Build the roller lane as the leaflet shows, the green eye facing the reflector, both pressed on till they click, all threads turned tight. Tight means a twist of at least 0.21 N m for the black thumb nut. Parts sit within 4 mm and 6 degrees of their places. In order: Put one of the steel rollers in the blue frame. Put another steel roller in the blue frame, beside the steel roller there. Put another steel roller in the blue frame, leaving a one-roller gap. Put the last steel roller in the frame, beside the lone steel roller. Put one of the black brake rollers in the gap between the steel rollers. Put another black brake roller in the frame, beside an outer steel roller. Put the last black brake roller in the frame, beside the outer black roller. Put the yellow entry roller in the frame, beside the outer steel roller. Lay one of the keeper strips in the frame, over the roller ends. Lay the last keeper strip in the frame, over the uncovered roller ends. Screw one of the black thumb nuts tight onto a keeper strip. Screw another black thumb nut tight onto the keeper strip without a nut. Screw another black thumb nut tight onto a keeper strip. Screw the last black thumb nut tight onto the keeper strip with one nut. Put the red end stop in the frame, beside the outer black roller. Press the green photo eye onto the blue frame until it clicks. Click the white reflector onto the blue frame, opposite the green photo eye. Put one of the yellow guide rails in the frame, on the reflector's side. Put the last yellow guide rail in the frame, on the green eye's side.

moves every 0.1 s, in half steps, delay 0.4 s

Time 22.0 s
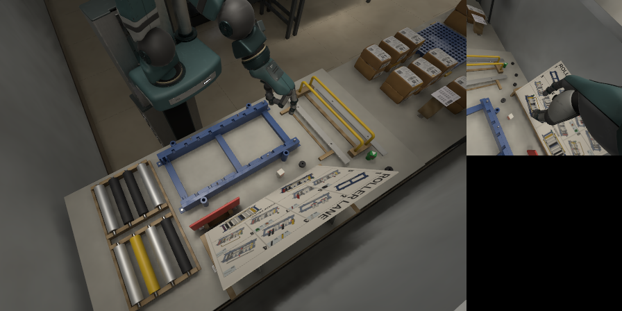C564 R524626349500600500581500442012t520535625i521596626m505529581e431539410

R393552463492482533500m500505494
R387556460494482532500m500505494
R383556458498482532500m500505495
R381556458500484532500
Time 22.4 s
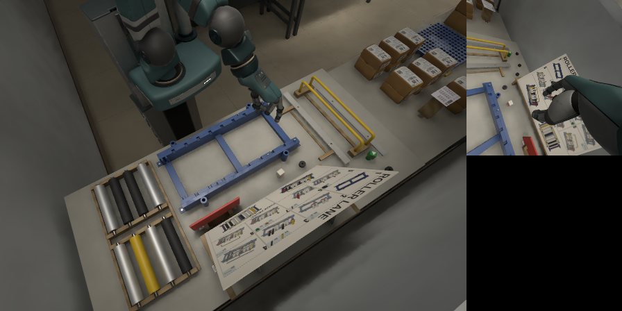C564 R509633345486599495586509449014t520535625i521596626m505534571e430539411

R381556456502484530500
R381556456506484528500
R379556456508486528500
R377558457510486523500
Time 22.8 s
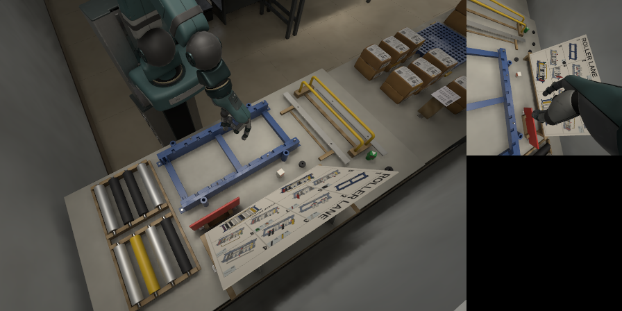C564 R486644337465593489587528460017t520535625i521596626m505540564e432539411

R377556457512486521500
R375556457515486519500
R375556457517484517500
R377556457517484513500
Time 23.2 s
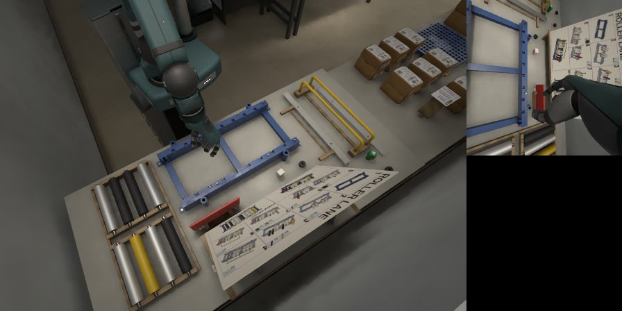C564 R462656329450586490584545471018t520535625i521596626m505540564e437539402

R377556459517484509500
R377554461519482507500
R377554461518480503500
R377554461518478501500
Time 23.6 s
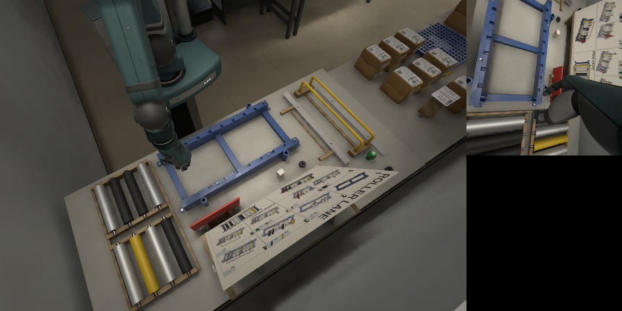C564 R438667321441581493581557486018t520535625i521596626m505540564e438542384

R379556460518478497500
R381556460518476495500
R381554460517476491500
R383554460515474489500
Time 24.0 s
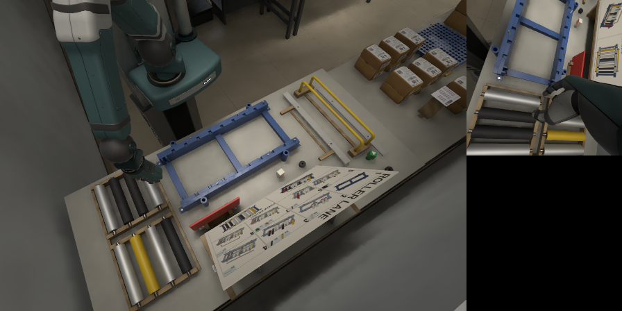C564 R413678313440580496580560505018t520535625i521596626m505540564e429550365

R385554460513472487500
R389552462513472485500
R406548469509476485500
R430546475505482490500
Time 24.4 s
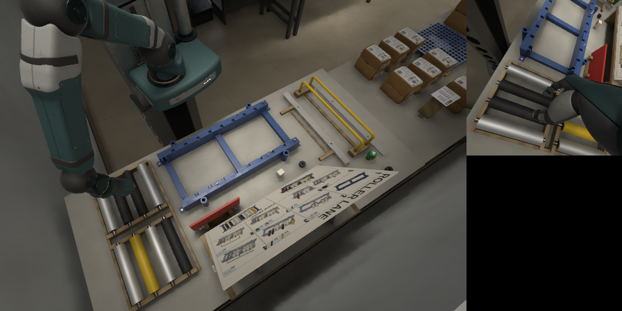C564 R388690305446584497580553527018t520535625i521596626m505540564e414564351

R463538485504490494500
R487528491
R500514496
hold
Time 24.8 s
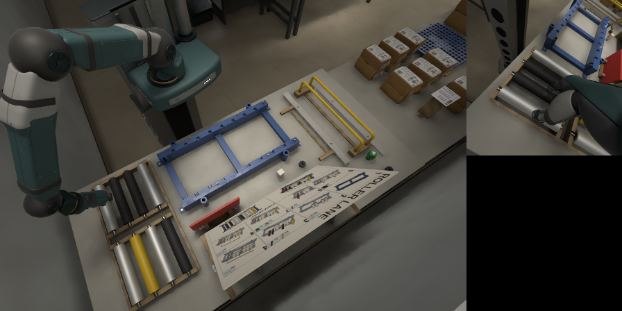C564 R368700299455589495579543544018t520535625i521596626m505540564e401580343

hold
hold
R504520500498498500500
R506540502
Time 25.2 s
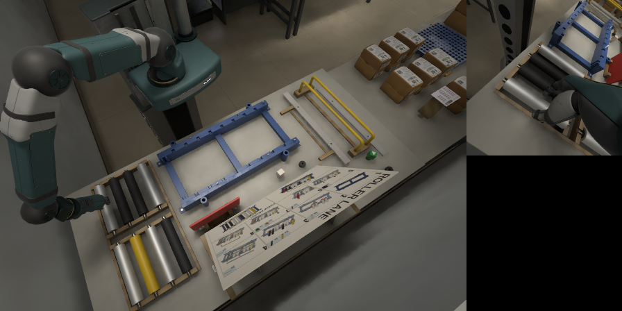C564 R366704298456590495579541545018t520535625i521596626m505540564e399584341

R506554502
R502552500
R498540498
R496526498
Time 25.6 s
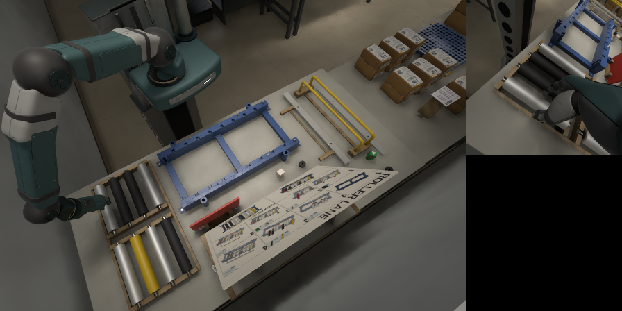C564 R367708298456590494578542546018t520535625i521596626m505540564e399586340

Ri500502499
R500504500i500504499
Ri500505499
Ri500505499
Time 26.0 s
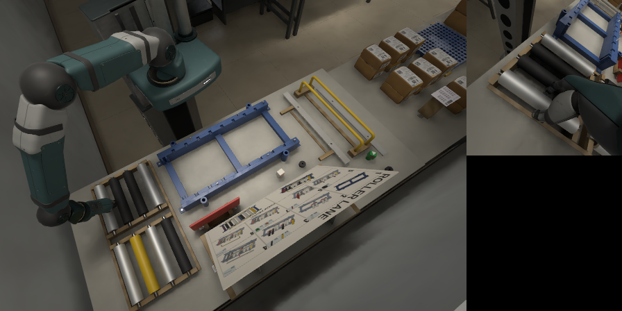C564 R367716298456590494578542546017t520535625i521594626m505540564e397593338

Rt500511497i500502499
Rt502519493i500492500
Ri500487501
Rt502517492
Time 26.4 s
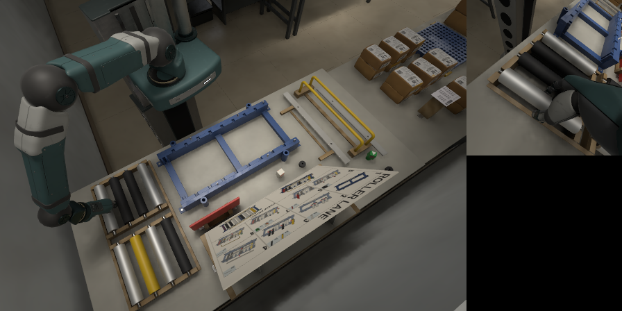C564 R367717298456590494578542546018t520535625i521597625m505540564e397593337

Rt502521489
Rt503522489m500499500
Ri500491500
Rt504520490
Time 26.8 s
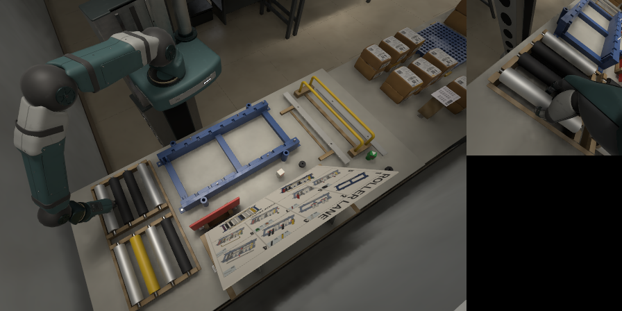C564 R367717298456590493578542546007t521544622i521591625m505540564e397593337

Rt505519490
hold
hold
hold
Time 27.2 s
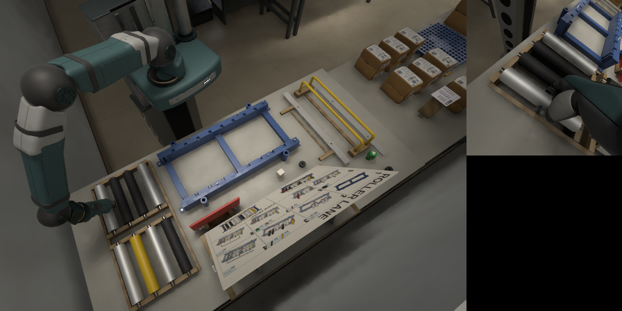C564 R366716298456590493578542546005t521546622i521593625m505539564e397593338

hold
hold
hold
R504486502
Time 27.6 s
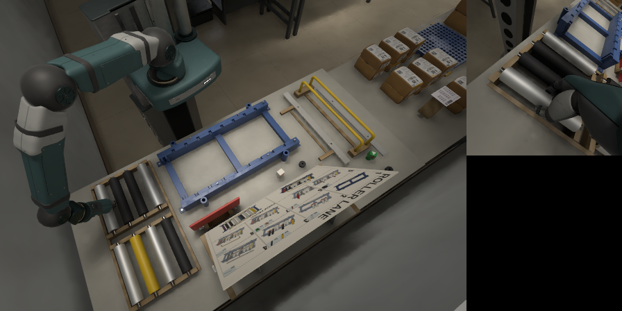C564 R366716298456590493578542546005t522546622i521593625m505539564e397593337

R504468504
R513442507500502502500m500501500
R523426510500504502500t504516492i499487501m500502500
R552434522500508504500t502513493i500485501m500503500
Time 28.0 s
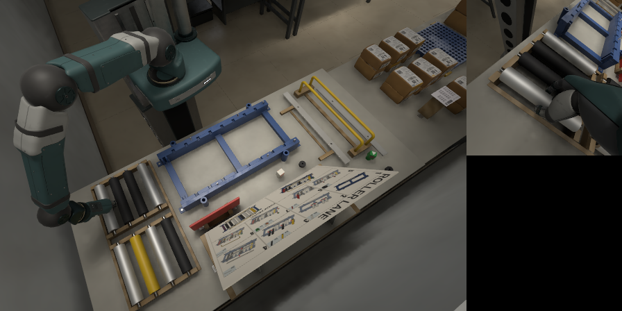C564 R366716298456590493578542546005t522547622i522593625m505539564e397592338

R579456537502512506500t500512493i500484501
R595470545501512508500t499512493
R598476547501512508500t498512493m501498500
R596478547501510508500
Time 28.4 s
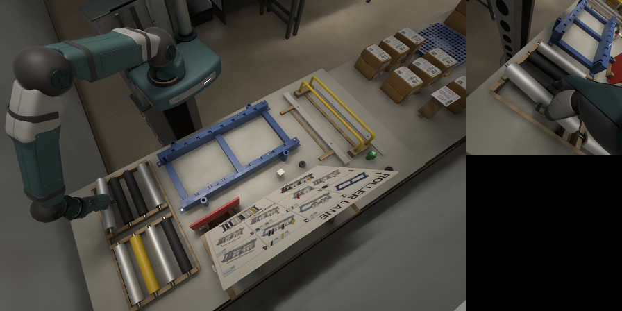C564 R372704300454589494579543544004t526550620i521597624m505541564e402581342

R596482547500508506500
R596484549500506506500
R594486550500506506500
R592488550498504506500
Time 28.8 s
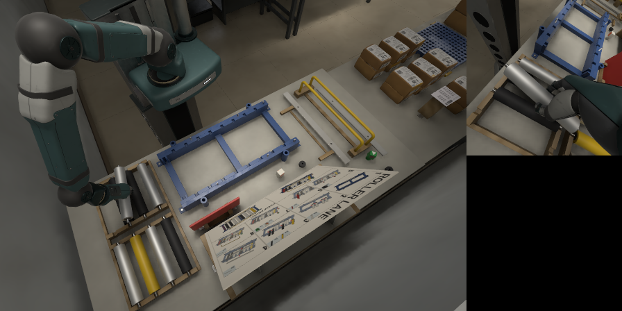C564 R392698310449586498579548537003t524550620i521597624m506541564e414569346

R592490550498502506500
R594492550498500506500
R594494548498498506500
R592496548498494504500
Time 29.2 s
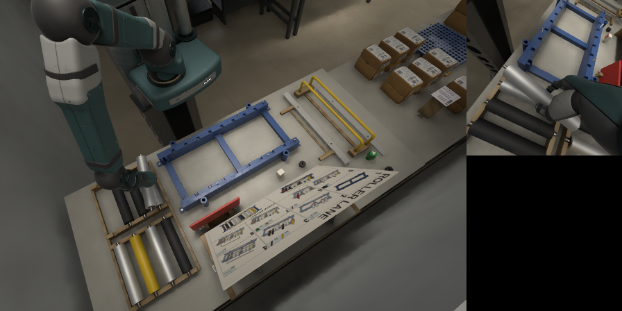C564 R413695320444583499578553533003t523550620i521597624m506540564e427561351

R592498548496492504500
R592500548496492504500
R592502548496490504500
R589504546496488502500
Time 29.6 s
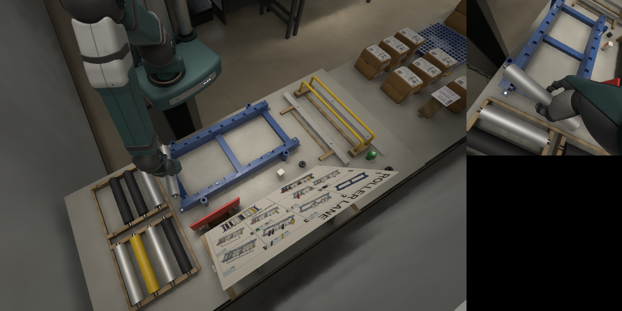C564 R434694330441581496575557533003t523550620i521597624m506540564e440556356

R587508544496488502500
R577514539496490502500
R562518530498490502500
R535522514498494500500
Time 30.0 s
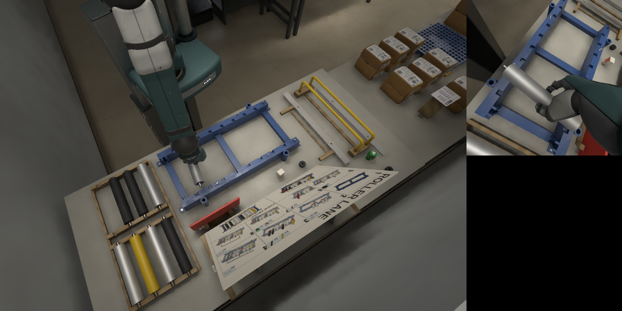C564 R454695340439579490571560536003t523550620i521597624m506540564e454555362

R512522501
R498514496
hold
hold
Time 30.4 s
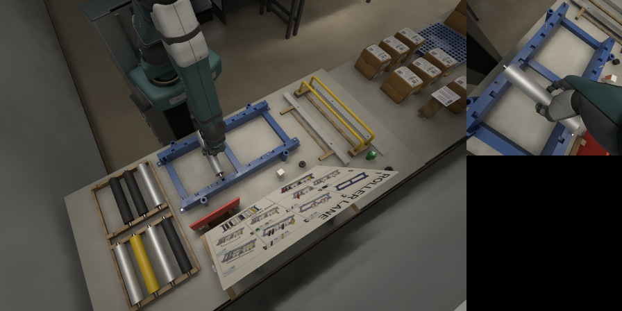C564 R468698347439578484568562540003t523550620i521597624m506540564e465557365

hold
hold
hold
R498498500
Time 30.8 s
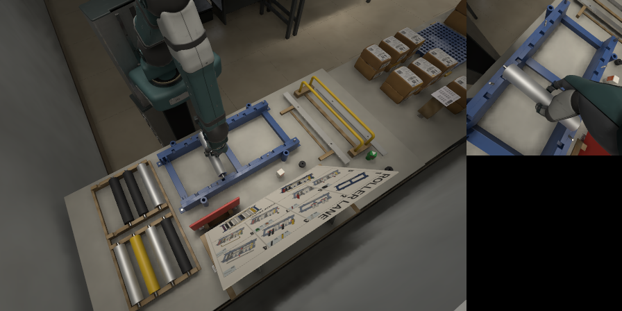C564 R468700347439578484568562539003t523550620i521597624m506540564e466558363

hold
hold
R498498498
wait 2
R494510496500494498500
R489520493500490498500
R489524491500490498500t502512493m499500500
R491524493500492498500m498500500
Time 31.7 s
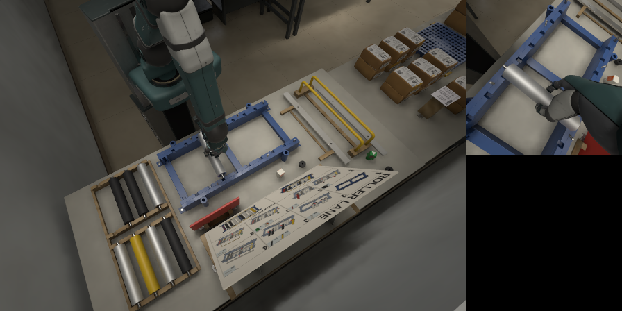C564 R468700347439578484568562539003t523550620i521597624m506540564e466558363

R496522496t503512493m498500501
R498518498m498500501
R500510498m500500501
R498504498t500512494m501501501
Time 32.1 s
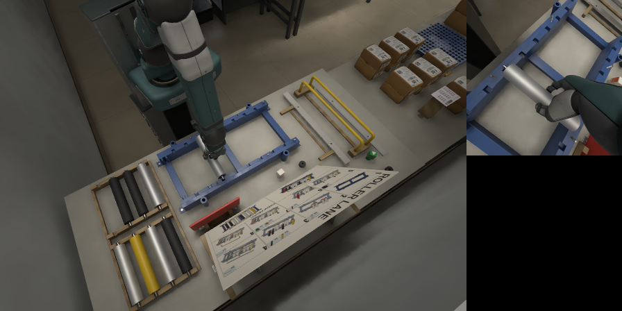C564 R466705345441579480566561544003t524550620i521597624m505540564e467561359

hold
hold
Rt498489505i499499502m501500500
Rt496472507i499496503
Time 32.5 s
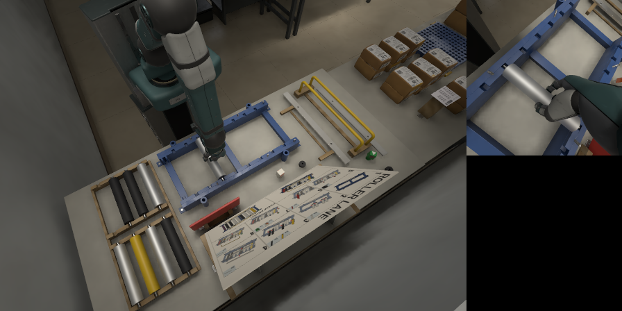C564 R466708345442579479566561544003t524550620i522597624m504540564e468564357

Rt495467506i499494502m502499499
Rt498483502i499490502
Rt501503499i499491501
Rt502511498i500494500m499500500
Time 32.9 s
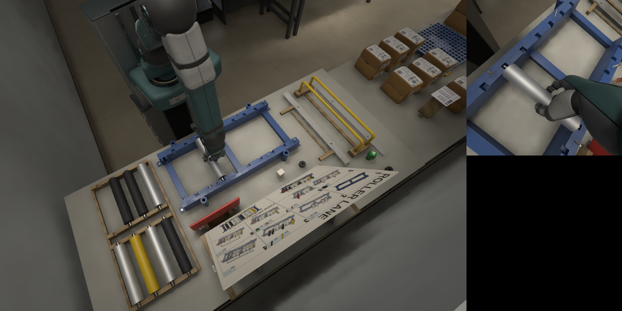C564 R466708345442579479566561544021t521533626i521599626m506540564e468564357

Rt501510499i501496500m498501501
Ri501496500m497501502
R498500500t500503500i501493500m497502502
Ri500491501
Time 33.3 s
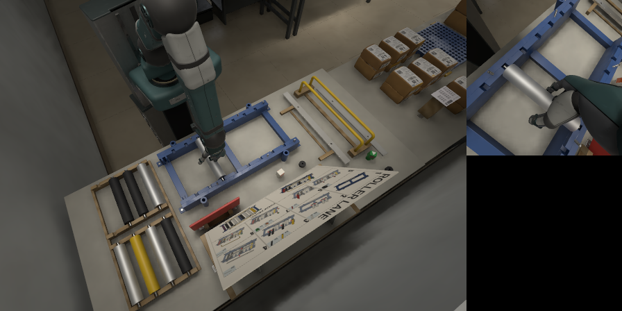C564 R466708345442579479566561544025t521529626i521598625m507540563e468564357

Ri500489501m500502502
Ri499487502m503501501
Ri499486503m504499501
Ri499487503m504498500
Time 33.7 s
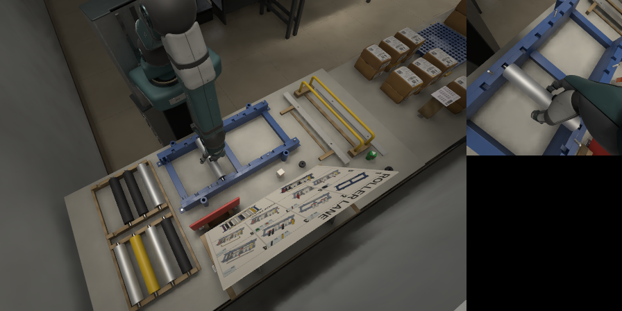C564 R466708345442579479566561544021t521534625i522598624m503541564e468564357

Ri499486502m504498498
Rm502498497
Ri500487501m499499496
R500496500500498500500i501490501m496500498
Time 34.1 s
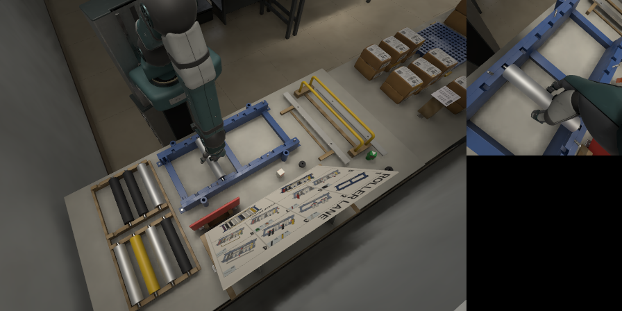C564 R466708345442579479566561544019t521534625i521596626m507540565e468564357

R506486506500496500500i501492500m496502500
R509468509500494500500i501495500m496504504
R506444506500498500500i501501499m498502503
R496438500498512500500i500509498m501500501
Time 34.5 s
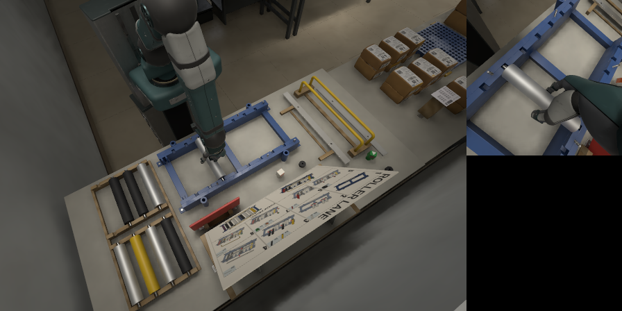C564 R466708345442579479566561544017t521534625i521594626m507539561e468563357

R479458489496536500500i500507499
R467484484494554500500t500501500i499504500
R463498483494564500500t499501500
R465502484494564500500m500499500
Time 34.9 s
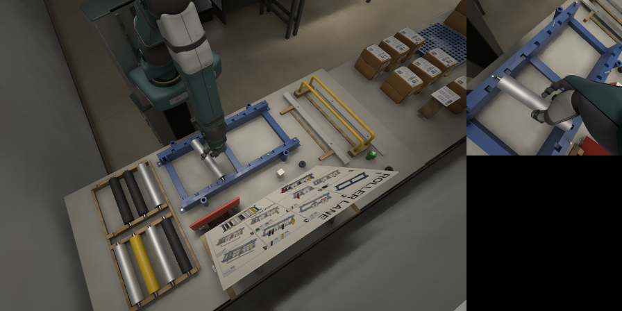C564 R467698346442579479567561543017t521534625i522592625m504541564e464556365

R465504482492564501500i499498500
R463510481492564499500i495494501
R460516477492566499500i492492502
R461520481494568498500i492493502
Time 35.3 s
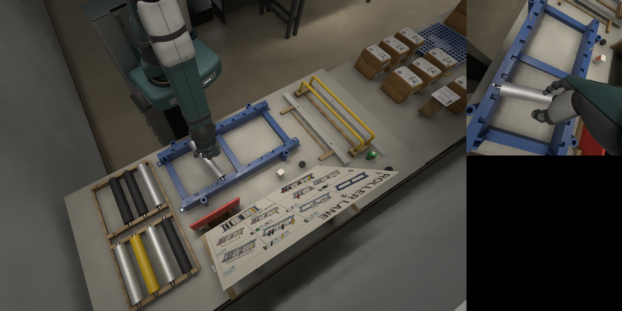C564 R460695344437578501577562510021t521535625i525601624m505541564e457554364

R467504484494566500500
R465500488492564499500
R461500485492564499500
R459502483494564498500
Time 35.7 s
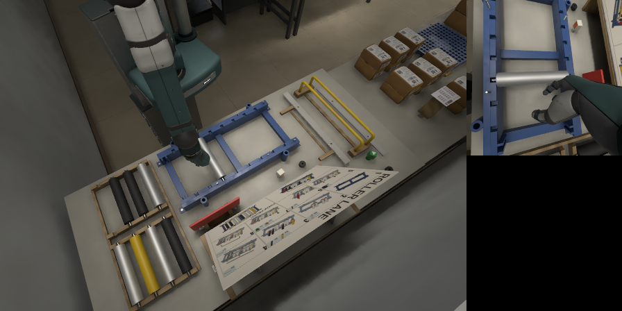C564 R451697341444579526573562471018t520535625i522597625m505540564e450555360

R459502485494564498500
R457502487494562498500
R455502487494562498500
R455502487494564498500
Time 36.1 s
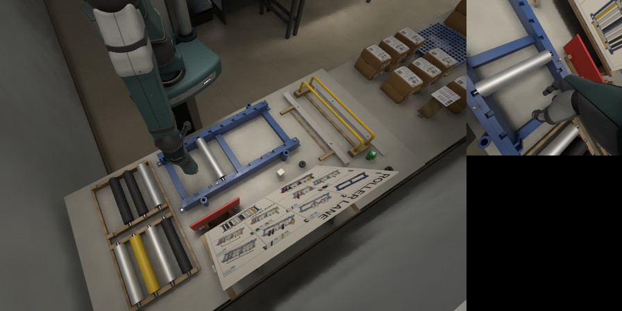C564 R444697338461581545552559438018t520536625i522597625m505540564e442554359

R455502489492564497500
R455502489492562497500
R455502489494562496500
R453502489494564496500
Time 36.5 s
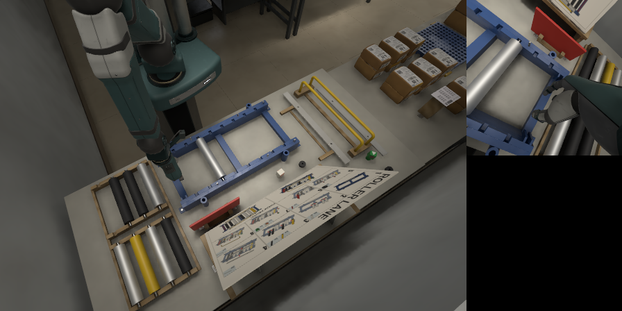C564 R436698336486583554519556419018t520536625i522597625m505540564e435554358

R453502489492564497500
R453502491492562497500
R453502493492562497500
R453504493492562495500
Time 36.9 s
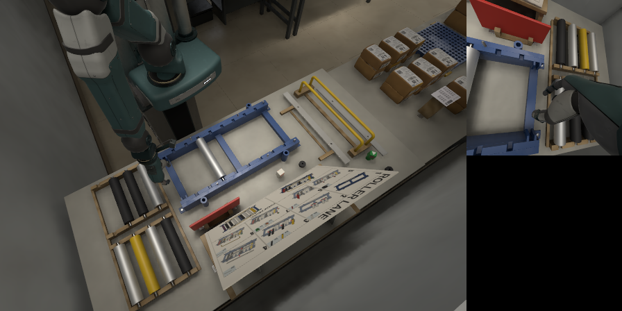C564 R428698334512586550481551416018t520536625i522597625m505540564e428554359

R451504493492562495500
R454506495492560495500
R460510495492554495500
R468514496492542497500
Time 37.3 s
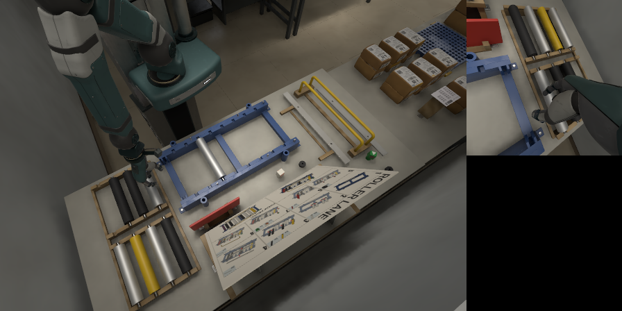C564 R420699331535588534447548430018t520536625i522597625m505540564e421555360

R480520499496524498500
R490520501
R496512500500502500500
R498504500
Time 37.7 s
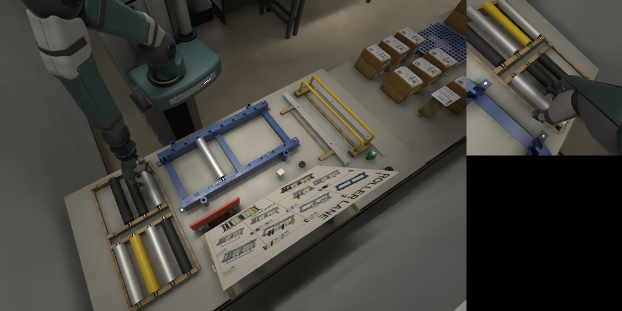C564 R412701329547587513425547453018t520536625i522597625m505540564e416556359

hold
hold
hold
hold
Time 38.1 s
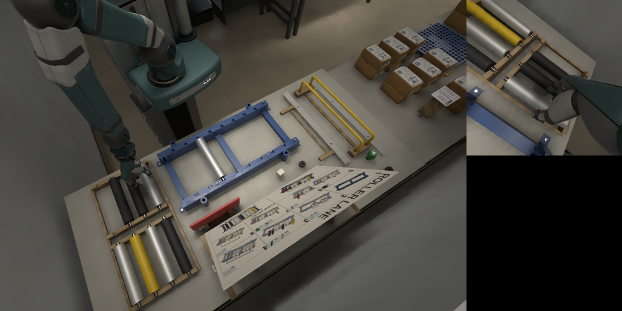C564 R411704329548587510424547456018t520536625i522597625m505540564e414559357

R502500502
hold
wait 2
R498520498
R494540498
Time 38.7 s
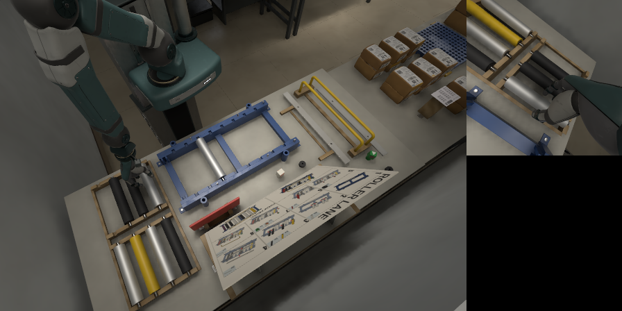C564 R411704329548587510424547455018t520536625i522597625m505540564e414559357

R494552498
R498552500
R502540502
R504524502
R502512502i499500500
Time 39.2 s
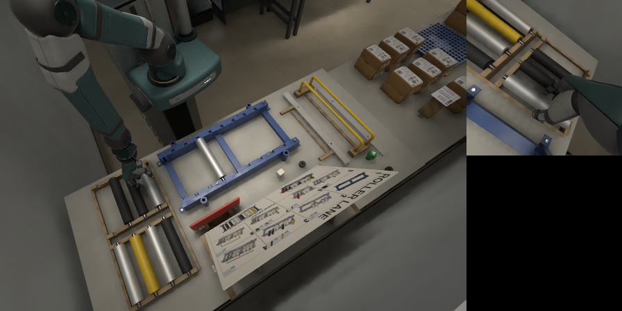C564 R411709329548587511424547456018t520536625i522597625m505540564e411564351

Ri499500500
Ri499500500
Rm501501501
hold
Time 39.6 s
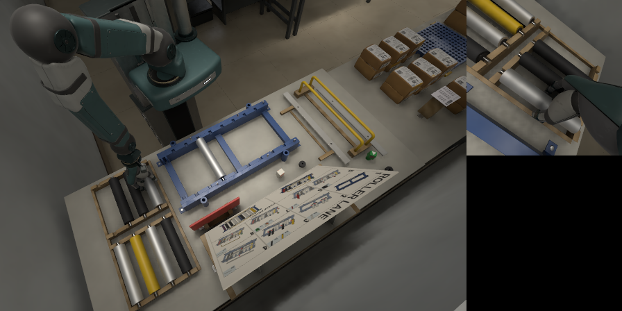C564 R411716329548587510424547455017t520536625i522595626m505540564e409570347

R502500502
Rt501513496
Rt502518493i500490500m499500500
Ri500485500m499499499
